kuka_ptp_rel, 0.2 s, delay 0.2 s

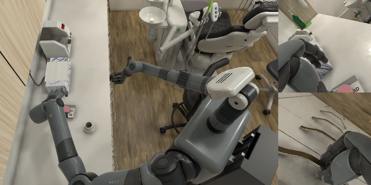R joints 38 25 -23 37 -105 42 -59, 745 -172 38, 75 62 -21, -16 -14 -98, 3, tips 17 36 124, 24 56 125, 6 55 124, -13 40 67. L joints 49 54 -39 80 94 -51 -32, 707 211 234, 16 -19 -97, -61 76 -24, 64, tips 16 -6 124, 27 -87 125, 6 -87 124, -13 -40 66. Torso joints 710. Camera 110 403 1156, 30 -46 -84, -78 -63 6

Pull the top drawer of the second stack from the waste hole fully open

R: PTP_REL {A1 -0.05, A2 0.04, A3 0.00, A4 0.10, A5 0.00, A6 0.01, A7 0.04}
R: GRIP(0.0)
R: SET_thumb({thumb_x 2.9, thumb_y 20.0, thumb_z -8.3})
R: SET_index({index_x -1.1, index_y -10.3, index_z -3.7})
R: SET_middle({middle_x 0.0, middle_y -9.5, middle_z -4.1})
R: SET_ring({ring_x 0.0, ring_y 0.0, ring_z -2.0})
L: PTP_REL {A1 -1.33, A2 0.14, A3 1.80, A4 0.83, A5 1.48, A6 1.07, A7 -1.36}
L: GRIP(64.4)
